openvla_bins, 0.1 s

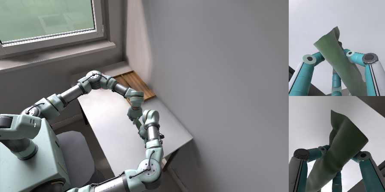R 7 271 983, -11 67 73, -84 33 -43, 12, tips 0 -21 145, 7 6 143, -9 6 143. L -69 168 1065, -11 67 73, 84 -33 43, 15, tips 0 20 146, 12 -7 146, -10 -6 146. Base. Camera 1788, 11 -67 -73

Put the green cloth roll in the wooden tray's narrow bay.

132 125 128 128 128 128 0 128 128 128 128 128 128 128 128 128 132 126 129 128 128 128 26 128 128 128 128 128 128 128 128 128 128 128 128
